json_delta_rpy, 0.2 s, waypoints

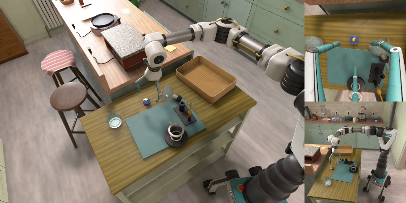R 571 -487 139, 16 -13 -98, -98 8 -17, 113, tips 0 -62 200, 55 32 200, -55 32 200. Base. Camera 566 226 955, 0 -62 -78, -99 11 -9

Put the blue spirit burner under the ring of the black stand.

{"arm": {"position": {"x": 22.8, "y": -21.5, "z": -55.0}, "rotation": {"roll": 5.5, "pitch": 5.9, "yaw": -17.9}, "grip": 0.45, "thumb": {"thumb_x": 0.0, "thumb_y": 19.1, "thumb_z": -1.5}, "index": {"index_x": -16.3, "index_y": -9.6, "index_z": 0.0}, "middle": {"middle_x": 16.3, "middle_y": -9.6, "middle_z": 0.0}}, "base": {"forward": 0.0, "left": -0.2, "turn_left": 0.1}}
